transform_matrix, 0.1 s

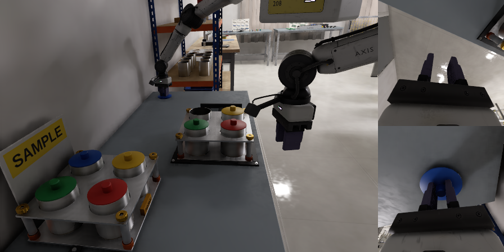R 211 -740 23, 0 0 -100, 49 -87 0, 21. L 460 252 178, 0 0 -100, -56 -83 0, 32. Base. Camera 951 528 471, -53 -74 -42, -79 60 -5
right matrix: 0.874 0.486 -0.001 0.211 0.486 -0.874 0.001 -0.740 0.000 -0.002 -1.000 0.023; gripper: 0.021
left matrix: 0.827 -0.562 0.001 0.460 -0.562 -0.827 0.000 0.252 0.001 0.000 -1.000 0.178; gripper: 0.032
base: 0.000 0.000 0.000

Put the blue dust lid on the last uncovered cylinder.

right matrix: 0.874 0.486 -0.001 0.211 0.486 -0.874 0.000 -0.740 -0.001 -0.001 -1.000 0.028; gripper: 0.013
left matrix: 0.827 -0.562 0.001 0.460 -0.562 -0.827 0.000 0.252 0.001 -0.001 -1.000 0.178
